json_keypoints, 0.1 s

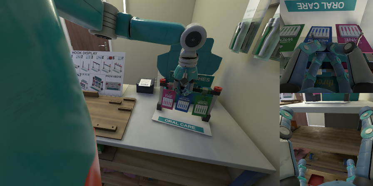R 301 -62 815, 48 88 5, 62 -30 -73, 126, tips 0 -73 123, 72 0 123, 0 72 123, -72 0 123. L 484 303 1006, 15 7 -99, -97 20 -13, 6, tips 0 10 122, 10 0 123, 0 -9 123, -9 0 123. Base. Head 57 30. Camera 125 76 1227, 47 73 -50, 84 -54 0
{"right": {"points": [243.6, -167.1, 808.5, 256.0, -40.4, 868.1, 346.4, -83.6, 761.7], "thumb": [0.0, -72.6, 123.2], "index": [72.4, 0.0, 123.3], "middle": [0.0, 72.4, 123.2], "ring": [-72.4, 0.0, 123.3]}, "left": {"points": [466.4, 295.4, 1124.0, 471.8, 305.9, 1003.9, 497.0, 300.7, 1007.4], "thumb": [0.0, 10.1, 121.9], "index": [10.2, 0.0, 122.6], "middle": [0.0, -9.3, 123.4], "ring": [-9.3, 0.0, 123.3]}, "base": [0.0, 0.0, 0.000], "head": [0.998, 0.527]}

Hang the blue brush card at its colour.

{"right": {"points": [243.4, -167.1, 808.6, 255.9, -40.4, 868.1, 346.3, -83.6, 761.8], "index": [72.3, 0.0, 123.3], "middle": [0.0, 72.3, 123.3]}, "left": {"points": [466.2, 295.6, 1124.1, 469.9, 306.4, 1003.7, 498.4, 300.5, 1007.7], "thumb": [0.0, 11.8, 121.0], "index": [11.7, 0.0, 122.1], "middle": [0.0, -11.0, 122.8], "ring": [-11.0, 0.0, 122.7]}, "base": [0.0, 0.1, 0.000], "head": [0.996, 0.527]}
